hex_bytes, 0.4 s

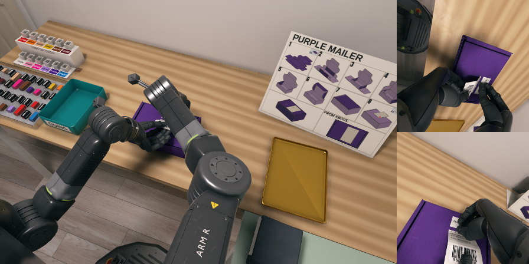R -89 672 530, -20 98 -4, 47 13 87, 3, tips 14 37 125, 21 55 125, 4 54 124, -12 55 121, -27 60 109. L -102 645 461, 73 32 61, 26 -95 19, 0, tips 15 -40 124, 21 -54 125, 4 -51 125, -12 -47 122, -28 -49 110. Base. Camera 754, 1 83 56, 100 -2 0

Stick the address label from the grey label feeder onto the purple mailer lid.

800800800800800800EDB80080080080B8148077FD82780B7F681680A8008008008007FA809800800800EBA7F885A8047FF79E80D80179A80180079E7FF7F279D7FF800800800
